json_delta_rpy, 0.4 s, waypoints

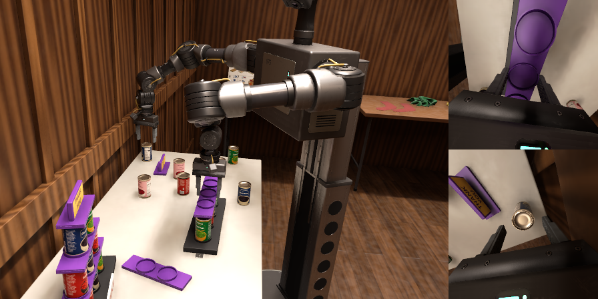R 465 -632 115, 0 0 -100, 79 -61 0, 75. L 351 -5 132, 0 0 -100, 90 -43 0, 59. Base. Camera 726 1064 750, -34 -86 -37, -94 35 6

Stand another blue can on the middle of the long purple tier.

{"right": {"position": {"x": 0.0, "y": 0.5, "z": 0.4}}, "left": {"position": {"x": -0.8, "y": 0.9, "z": -2.0}, "rotation": {"roll": -0.1, "pitch": -0.1, "yaw": 0.0}, "grip": 0.44}, "base": {"forward": -0.1, "left": 0.0, "turn_left": 0.0}}
